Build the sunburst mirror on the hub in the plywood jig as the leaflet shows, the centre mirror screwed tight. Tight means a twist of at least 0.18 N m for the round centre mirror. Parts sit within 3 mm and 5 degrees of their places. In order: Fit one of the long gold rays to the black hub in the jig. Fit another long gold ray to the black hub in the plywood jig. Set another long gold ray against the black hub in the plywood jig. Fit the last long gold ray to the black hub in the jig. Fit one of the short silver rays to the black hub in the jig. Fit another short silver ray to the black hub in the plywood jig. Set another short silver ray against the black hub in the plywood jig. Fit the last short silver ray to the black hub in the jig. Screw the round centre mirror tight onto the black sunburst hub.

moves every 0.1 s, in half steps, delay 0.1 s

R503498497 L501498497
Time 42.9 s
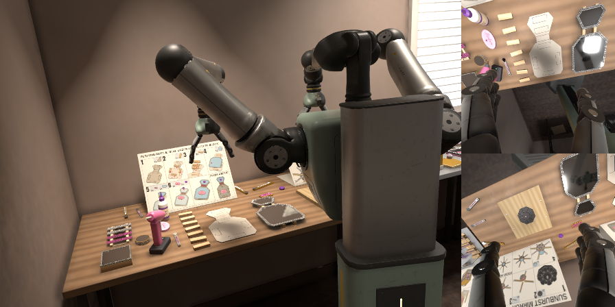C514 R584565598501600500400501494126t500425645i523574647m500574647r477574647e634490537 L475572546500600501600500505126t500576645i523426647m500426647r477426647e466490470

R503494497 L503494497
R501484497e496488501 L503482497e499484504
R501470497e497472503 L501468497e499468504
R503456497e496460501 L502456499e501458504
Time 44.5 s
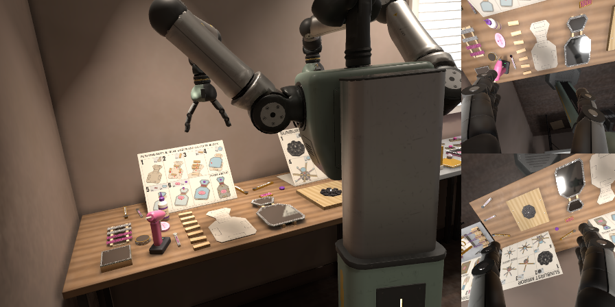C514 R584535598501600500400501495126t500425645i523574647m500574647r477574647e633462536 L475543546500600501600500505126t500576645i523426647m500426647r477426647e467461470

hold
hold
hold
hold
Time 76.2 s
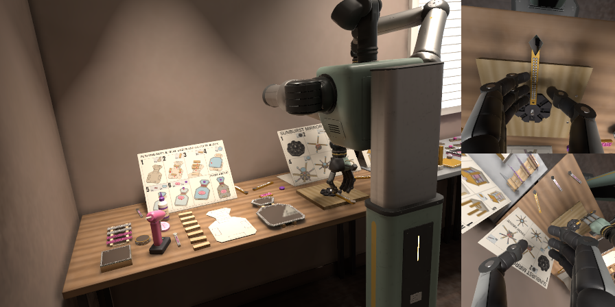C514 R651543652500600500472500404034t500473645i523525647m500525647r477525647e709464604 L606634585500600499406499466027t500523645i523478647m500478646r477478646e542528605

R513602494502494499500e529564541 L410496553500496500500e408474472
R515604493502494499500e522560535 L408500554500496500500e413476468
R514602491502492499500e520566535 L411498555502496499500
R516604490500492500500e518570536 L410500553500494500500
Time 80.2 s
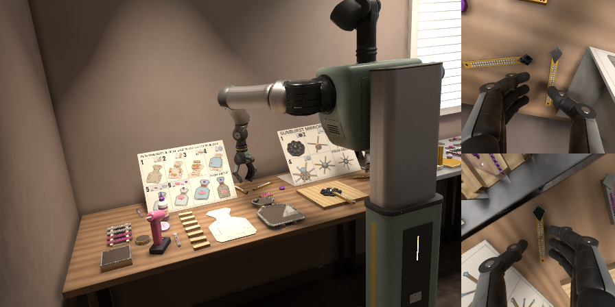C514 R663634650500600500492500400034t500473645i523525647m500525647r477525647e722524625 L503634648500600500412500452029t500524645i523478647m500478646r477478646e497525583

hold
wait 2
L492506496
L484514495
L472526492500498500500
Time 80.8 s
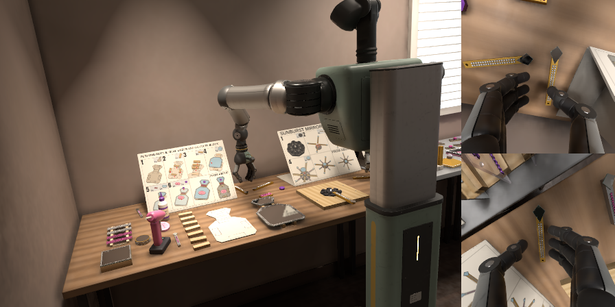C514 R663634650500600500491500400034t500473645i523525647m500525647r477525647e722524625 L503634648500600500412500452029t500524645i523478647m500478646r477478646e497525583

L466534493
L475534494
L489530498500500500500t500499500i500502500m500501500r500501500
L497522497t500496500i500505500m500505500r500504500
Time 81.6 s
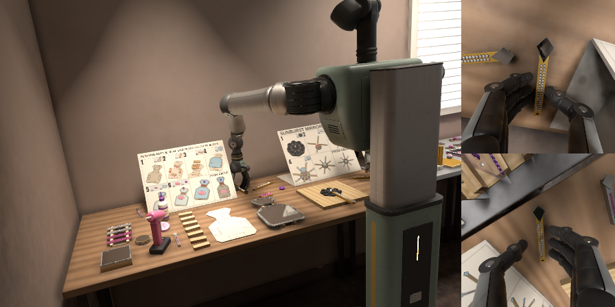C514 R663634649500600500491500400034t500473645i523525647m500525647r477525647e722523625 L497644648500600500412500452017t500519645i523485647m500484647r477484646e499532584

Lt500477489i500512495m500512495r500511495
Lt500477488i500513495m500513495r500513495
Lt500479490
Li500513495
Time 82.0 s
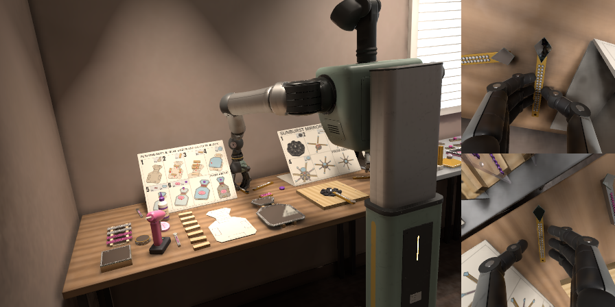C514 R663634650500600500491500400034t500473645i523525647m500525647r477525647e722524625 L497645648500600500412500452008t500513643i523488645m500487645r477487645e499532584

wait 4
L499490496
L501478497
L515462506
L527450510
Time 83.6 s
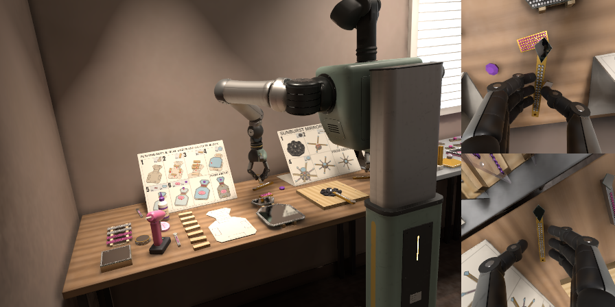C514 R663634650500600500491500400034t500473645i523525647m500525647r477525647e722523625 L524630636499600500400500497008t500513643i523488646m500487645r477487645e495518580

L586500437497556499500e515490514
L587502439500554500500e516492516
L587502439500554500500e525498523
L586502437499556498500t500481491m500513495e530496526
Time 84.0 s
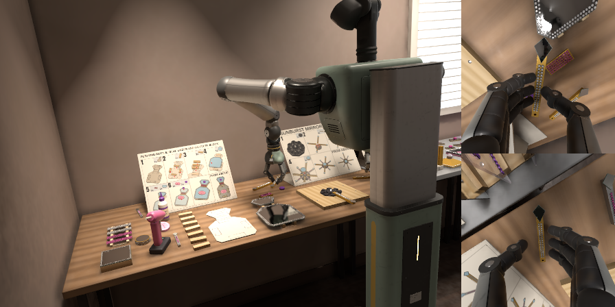C514 R663634650500600500491500400034t500473645i523525647m500525647r477525647e722523625 L543631623499600500407499538008t500513643i523488646m500487645r477487645e497516582

L585500440499556498500
L585502438499556498500
L587500439500554500500
L583502438500554500500
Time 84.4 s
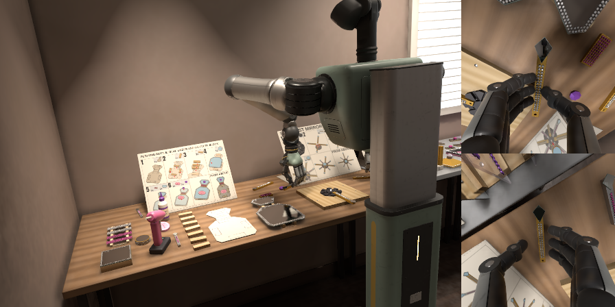C514 R663634650500600500491500400034t500473645i523525647m500525647r477525647e722523625 L562631611500600500431500572008t500514643i523488645m500488645r477487645e505515588

L576502443500550500500e563502538
L564504453499542498500
L549512464499532498500
L532520475499520498500
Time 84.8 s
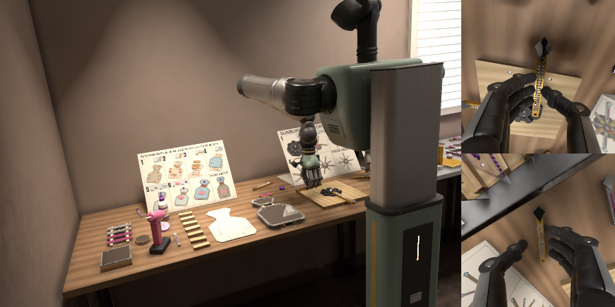C514 R664634650500600500492500400034t500473645i523525647m500525647r477525647e722523625 L578632600500600500460500592008t500514643i523488645m500488645r477487645e517516596

L516522486500510500500
L506518494500504500500
L501510496
hold
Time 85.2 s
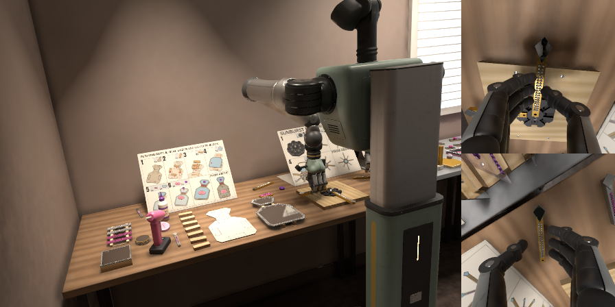C514 R663634650500600500492500400034t500473645i523525647m500525647r477525647e722523625 L581636597500600500466500594008t500514643i523488645m500488645r477487645e522520599

hold
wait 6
L499502498501498502500
L499504498
L499506498499498503500
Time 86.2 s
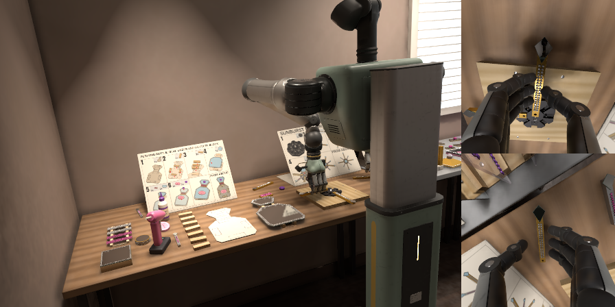C514 R663634650500600500491500400034t500473645i523525647m500525647r477525647e722523625 L581637597500600500466500594008t500514643i523488645m500488645r477487645e523520599

L499508498499498503500
L499508498
L499508496
L499510498
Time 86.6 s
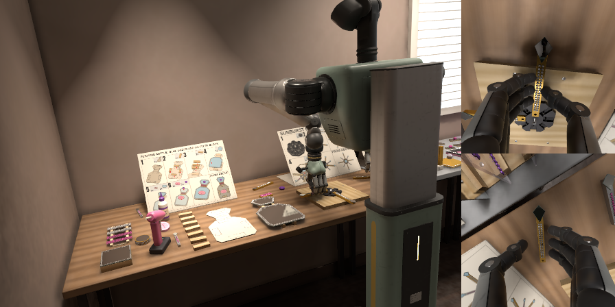C514 R663634650500600500491500400034t500473645i523525647m500525647r477525647e722523625 L582639598498600499465500594008t500514643i523488645m500488645r477487645e524522600

L499510498
L499506498
hold
Li500513494m500514494r500511496
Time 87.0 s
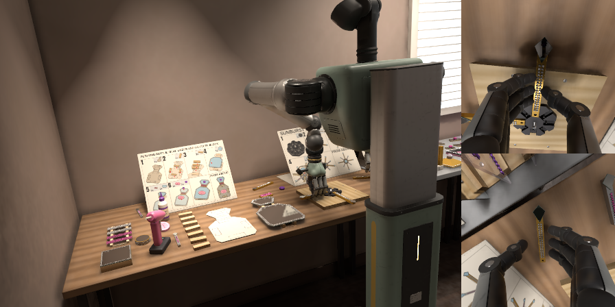C514 R663634650500600500491500400034t500473645i523525647m500525647r477525647e722523625 L581641598498600499465500594008t500514643i523488646m500488645r477487645e524523600

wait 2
L499498498t500490496i500507497m500507497r500506498
L499496498t500499500i500500501m500500501r500501500
Lt500501500i500499500m500499500r500499500
Li500499500
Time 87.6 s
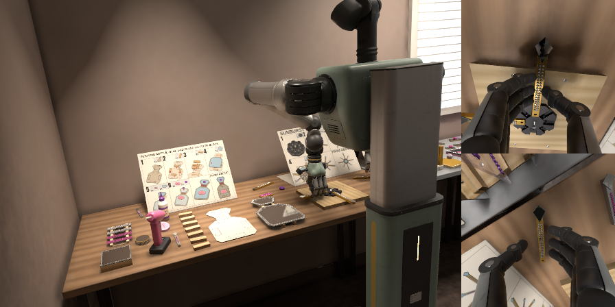C514 R663634650500600500491500400034t500473645i523525647m500525647r477525647e722523625 L582641598498600499465500594009t500515644i523488646m500487646r477487646e524523600

L499498496t500500499i500499499m500499499r500499499
Lt500500499r500499500
L499498498t500503500i500497500m500496500r500496500
Lt500503500m500497500r500497500
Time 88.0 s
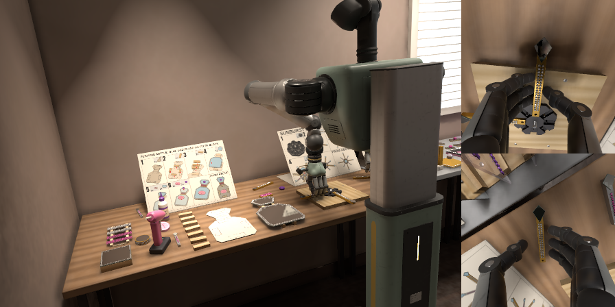C514 R663634650500600500491500400034t500473645i523525647m500525647r477525647e722523625 L582640597498600499465500594013t500516643i523486646m500486645r477485645e524523600

Li500497500
Lt500502500i500496500m500498500r500498500
L499496498t500502501m500497501r500498501
L497488499t500503501i500497501r500498501
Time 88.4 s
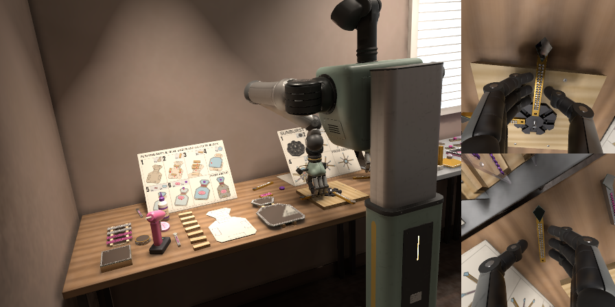C514 R663634650500600500491500400034t500473645i523525647m500525647r477525647e722523625 L582640597498600499465500594018t500519644i523483646m500483645r477482645e524523600

L494476500t500504501i500497501m500496501r500497501
L484462510500498500500t500504501i500497501r500497501
L470454525500494500500
L447466543500492500500i500498500r500498500e458462476
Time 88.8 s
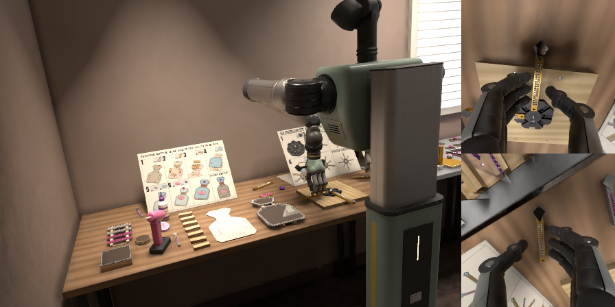C514 R663634650500600500491500400034t500473645i523525647m500525647r477525647e722523625 L580636599498600499464500593025t500522645i523479647m500479646r477479646e522519599

L431484559502490499500m500499500e452472472
L425494565502488499500
L422498569500488500500
L424498568499488498500
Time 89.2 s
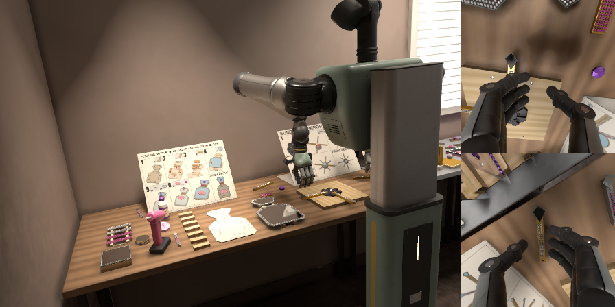C514 R663634650500600500491500400034t500473645i523525647m500525647r477525647e722523625 L569631609498600500459499591028t500523645i523478647m500478646r477478647e512513593

L425500565502488499500
L423500566502490499500
L424498568502490499500
L422498569502488499500e484516491
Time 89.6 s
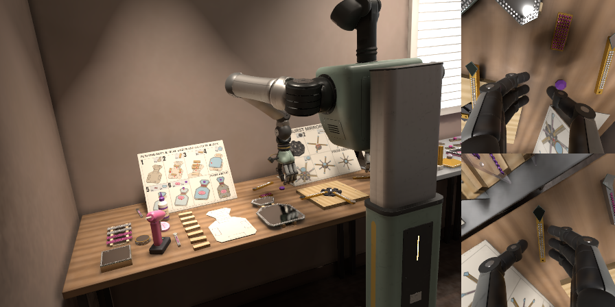C514 R663634650500600500491500400034t500473645i523525647m500525647r477525647e722523625 L550631626499600499450500587028t500524645i523477647m500478646r477478647e505513588

L424498568502488499500e487522494
L426500563500490500500e501518504
L431500559500490500500
L444504548503492501500
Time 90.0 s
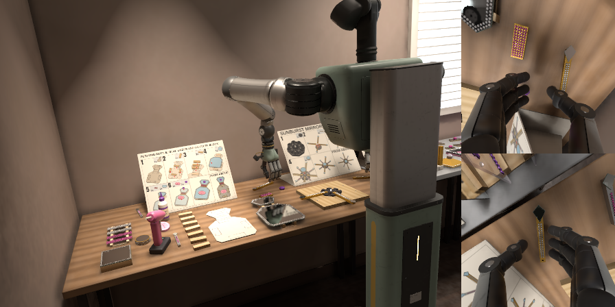C514 R663634650500600500491500400034t500473645i523525647m500525647r477525647e722523625 L533631640500600500443500582028t500524645i523477647m500478646r477478647e503516587

L458508537503494501500e504530507
L474512522502496499500
L487514506
L498508501
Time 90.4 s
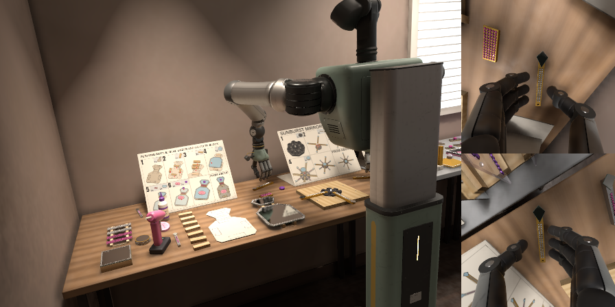C514 R663634650500600500492500400034t500473645i523525647m500525647r477525647e722523625 L524633649500600500439500579028t500524645i523477647m500478646r477478647e504521588

L499502498
hold
hold
L503506501
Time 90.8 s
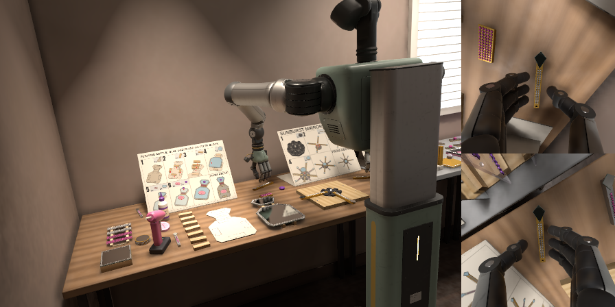C514 R663634650500600500491500400034t500473645i523525647m500525647r477525647e722523625 L524634649500600500439500579028t500524645i523477647m500478646r477478647e504522588

L508516504
L513530508500498500500
L516540511
L516538509
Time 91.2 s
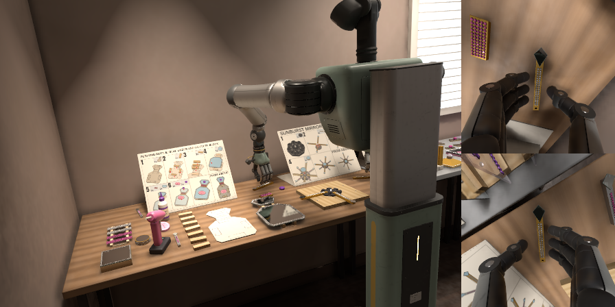C514 R663634650500600500491500400034t500473645i523525647m500525647r477525647e722523625 L526639651500600500438500579028t500524645i523477647m500478646r477478647e506525590

L511530507t500498500i500502500m500502500r500502500
L505520503t500495500i500505500m500505500r500505500
L502514499t500491500i500509500m500508500r500508500
L501510496t500490500i500511500m500510500r500510500
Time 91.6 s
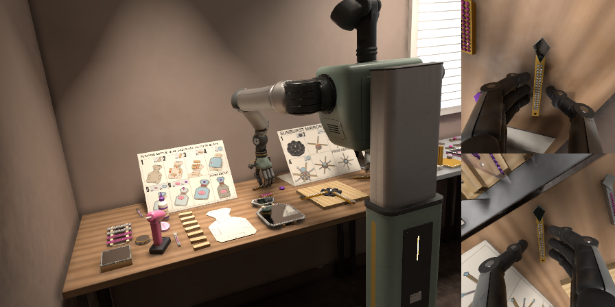C514 R663634650500600500492500400034t500473645i523525647m500525647r477525647e722523625 L527644653500600500438500579025t500522645i523479647m500479647r477479647e510530593

Lt500494498i500503499m500502499r500502499
Lt500484493i500508497m500508497r500508497
Lt500475488i500512495m500512495r500512495
Lt500475488i500513495m500513495r500513495
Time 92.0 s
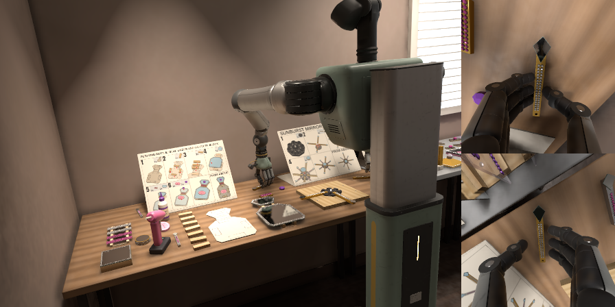C514 R663634650500600500491500400034t500473645i523525647m500525647r477525647e722523625 L528645653499600501438499579009t500514643i523487645m500487645r477487645e511530593

Lt500478489
L499508496m500513496
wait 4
L499498496
L500484494
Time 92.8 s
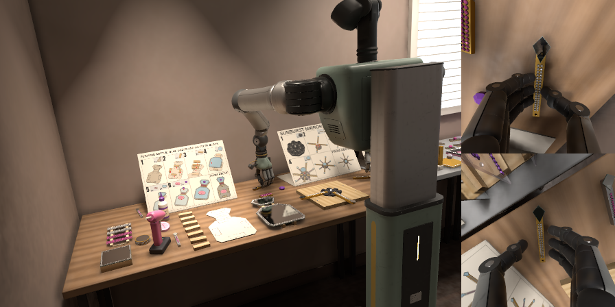C514 R663634649500600500491500400034t500473645i523525647m500525647r477525647e722523625 L528645653500600500438500579008t500513643i523487645m500487645r477487645e511530593

L504458492500504500500
L510436486500512500500
L532440468500530500500
L554456448500548500500
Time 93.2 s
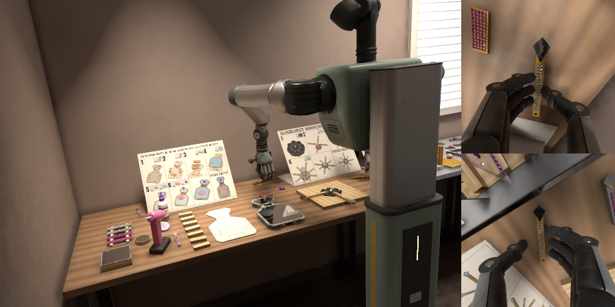C514 R663634650500600500492500400034t500473645i523525647m500525647r477525647e722523625 L529637652500600500441500581008t500513643i523487645m500487646r477487645e508525591

L570478438500560500500
L575492435500566500500e513472506
L578500431500570500500
L578498431500570500500
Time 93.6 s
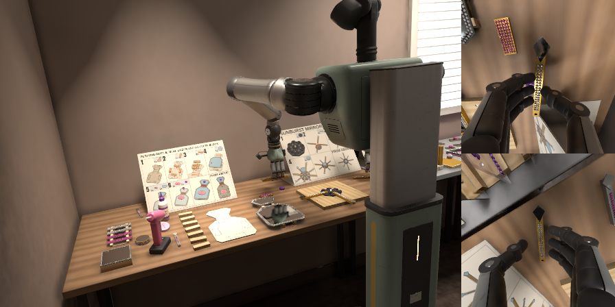C514 R663634650500600500491500400034t500473645i523525647m500525647r477525647e722523625 L545632639499600501486499599008t500513643i523487645m500487646r477487645e507517590

L581500433497570499500
L583498438499572498500
L586498443500574500500
L588498454500576500500e568486532
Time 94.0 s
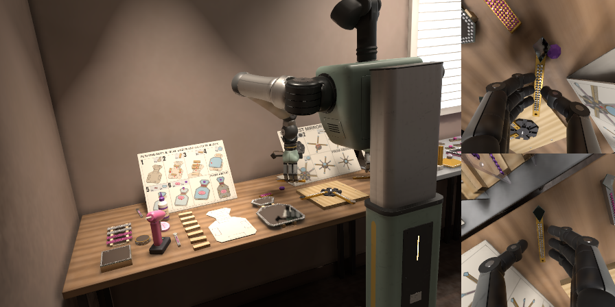C514 R663634650500600500491500400034t500473645i523525647m500525647r477525647e722523626 L563632625500600501539499592008t500513643i523487645m500487646r477487645e512513593

L594500471499576498500t500479490m500514494r500513495
L594500490499572498500
L583500508500564500500
L569504517500552500500
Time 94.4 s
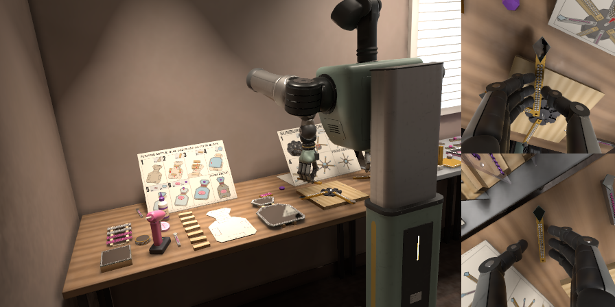C514 R663634650500600500491500400034t500473645i523525647m500525647r477525647e722523625 L584632621500600500582500557008t500513643i523487645m500488646r477488645e528511600

L550512517499536498500
L534518512499526498500
L516520505
L506518500502504499500
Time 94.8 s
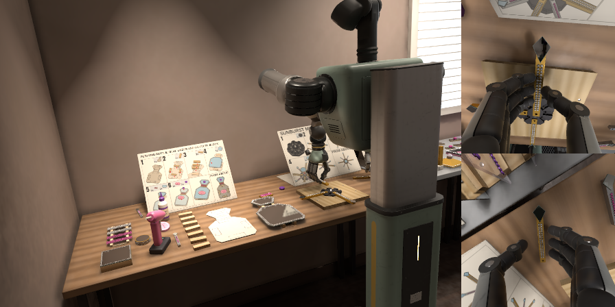C514 R663634650500600500491500400034t500473645i523525647m500525647r477525647e722523626 L593634624500600500593500536008t500513643i523487645m500488646r477488645e540512604

hold
hold
L499498496500500500500
hold
hold
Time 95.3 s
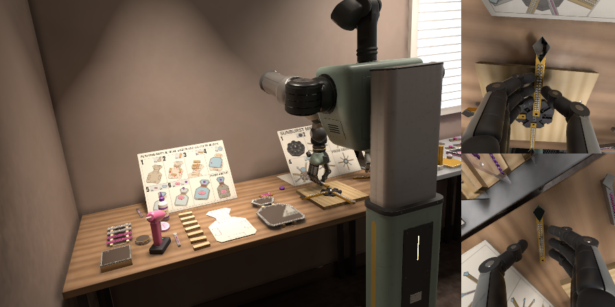C514 R663634650500600500492500400034t500473645i523525647m500525647r477525647e722523626 L594637624500600500594500534008t500513643i523487645m500488646r477488645e542514604

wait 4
L499500496502502499500
L496504495503504501500
L496506495
L498506494500502500500
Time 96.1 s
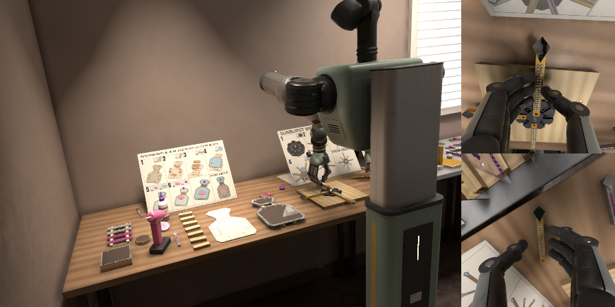C514 R663634650500600500491500400034t500473645i523525647m500525647r477525647e722523625 L594637624500600501595500533008t500513643i523487645m500488646r477488645e542514604

L499508496
L499510498
L499510498
L499510498
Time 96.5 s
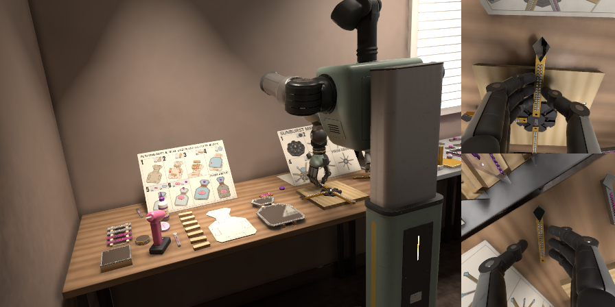C514 R663634650500600500491500400034t500473645i523525647m500525647r477525647e722523626 L594639624500600501595500532008t500513643i523487645m500488646r477488645e542516604

hold
L499504496
hold
hold
L499500496503500501500
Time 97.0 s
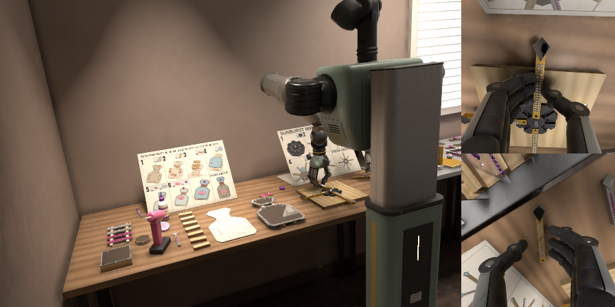C514 R663634650500600500491500400034t500473645i523525647m500525647r477525647e722523626 L594640624500600501595500532008t500513643i523487645m500488646r477488645e542517605

L499496496507500502500
L499490496509500503500
L501484496509500503500e502492499
L501486496509500501500e496502499
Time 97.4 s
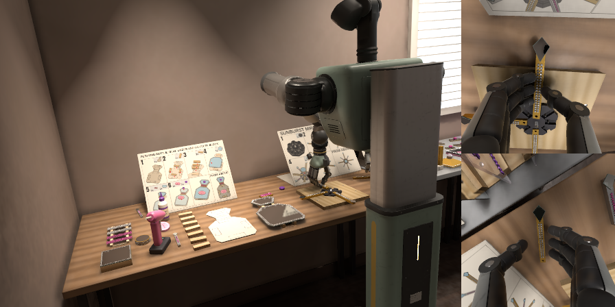C514 R663634650500600500492500400034t500473645i523525647m500525647r477525647e722523626 L594639624498600505595500532008t500513644i523488645m500488646r477488645e543516605

L499490496507500502500e489510499
L499494496
hold
hold
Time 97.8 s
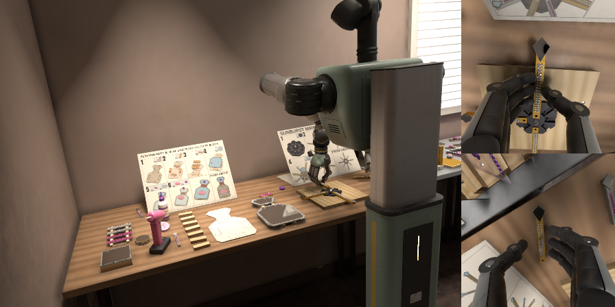C514 R663634650500600500491500400034t500473645i523525647m500525647r477525647e722523626 L594637624497600509595500532008t500513644i523488645m500488646r477488645e541516604

hold
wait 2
Li500511496m500515493r500512496
hold
hold
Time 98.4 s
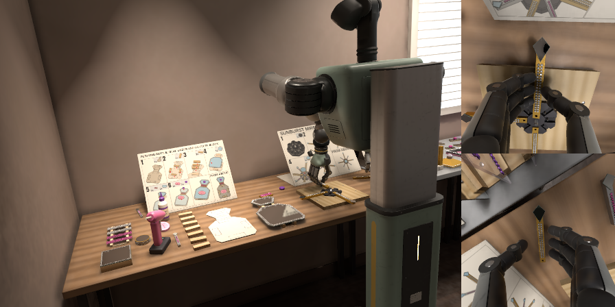C514 R663634650500600500491500400034t500473645i523525647m500525647r477525647e722523626 L594637624497600509595500532008t500513644i523488645m500488646r477488646e541516604

L499502498
L499506498
L499508498
L499508498
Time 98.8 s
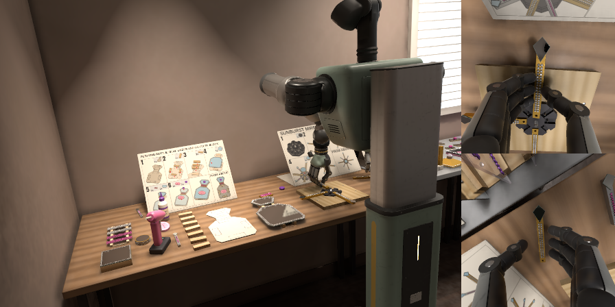C514 R663634650500600500491500400034t500473645i523525647m500525647r477525647e722523626 L594638624497600509595500532008t500513644i523488645m500488646r477488646e542517604

L499510498
L499512498
Lt500481491i500510496m500511496r500513494
L499512498500500500500t500479489m500509498r500512495
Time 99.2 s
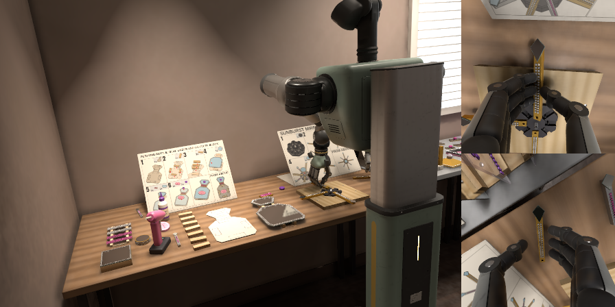C514 R663634649500600500491500400034t500473645i523525647m500525647r477525647e722523626 L594639624497599510595500532003t500511643i523489645m500490644r477488646e542518605

hold
hold
L499506496503500501500
L499500496507502502500t500482491i500510496m500509497r500512495
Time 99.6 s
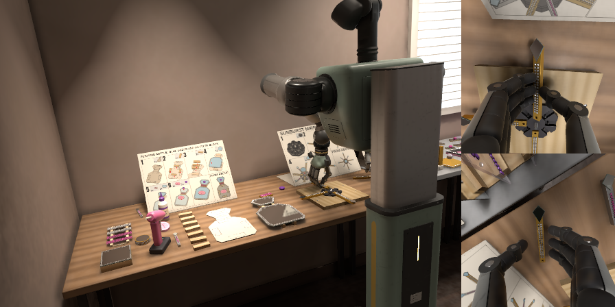C514 R663634649500600500491500400034t500473645i523525647m500525647r477525647e722523626 L594639624496599510595500532003t500510642i523488646m500489645r477487647e542518605

L501492497509504503500t500487494i500508497m500508497r500511495
L503486497511506502500t500493498m500510496r500511496
L505486496509506503500t500492497m500507498r500508497
L503490497507504502500t500491496
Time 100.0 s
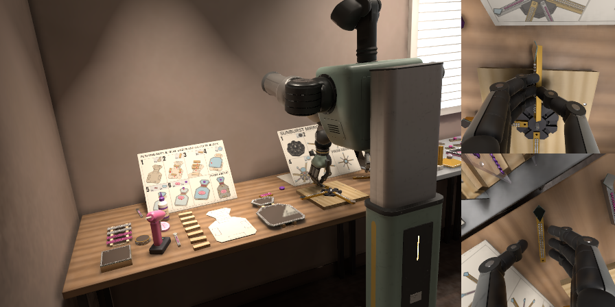C514 R663634650500600500492500400034t500473645i523525647m500525647r477525647e722523626 L594637624494598517596501529000t500506641i523493644m500492645r477491645e544516605

L501494497t500489494i500504499m500506498r500506498
L499498496500502500500t500490495
Lt500493496i500500501m500505498r500504499
Lt500495498i500498502m500504499r500502500
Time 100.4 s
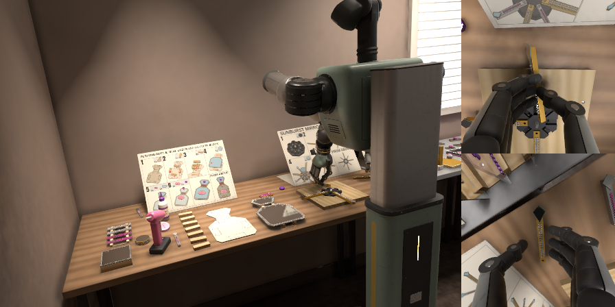C514 R663634650500600500491500400034t500473645i523525647m500525647r477525647e722523626 L595636624494598519596501527000t500505642i523497643m500492645r477493644e545515605

L499498498t500498499i500497502m500503500r500501500
Lt500499500m500502500
Lt500500501i500498501r500500501
Lt500501501i500498501r500499501
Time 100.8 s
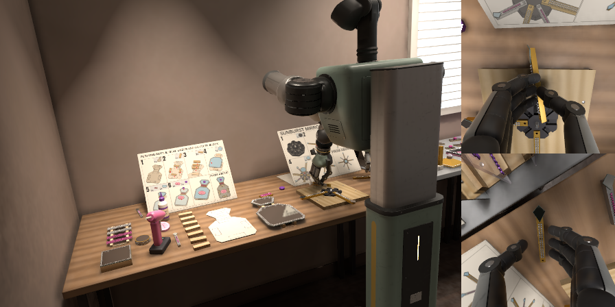C514 R663634650500600500491500400034t500473645i523525647m500525647r477525647e722523626 L595636624494598519596501527000t500506642i523494645m500491646r477493645e545515605

Lt500501501i500497501m500501500
Lt500502501
L499494498497500499500t500503501i500498501m500499500r500498501
L499490498495498497500t500504501i500498501
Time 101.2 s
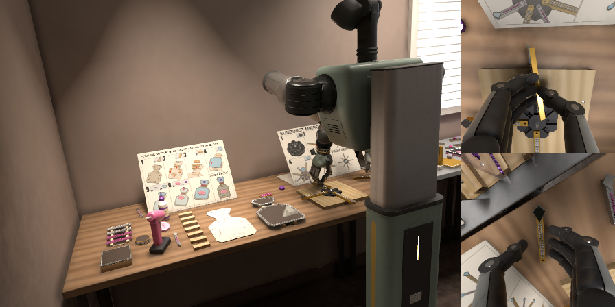C514 R663634650500600500491500400034t500473645i523525647m500525647r477525647e722523626 L595636624494598518596501527000t500508644i523492646m500491646r477492646e545515605

L497484499493492498500t500507501i500495500m500495500r500494500
L497480499493486498500t500510501i500491500m500492500r500491500
L499482498495484497500t500512500i500489500m500489500r500489500
L499486496499482498500t500512500i500489500m500489500r500489500
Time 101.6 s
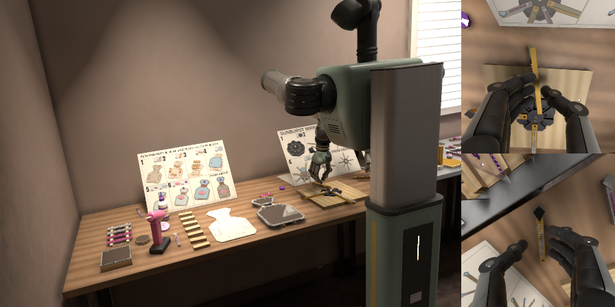C514 R663634650500600500491500400034t500473645i523525647m500525647r477525647e722523626 L595633624495599513594501533011t500515645i523486646m500486646r477486646e543513604

L499490496500486500500
L499492496500490500500i500496500
hold
L499498498
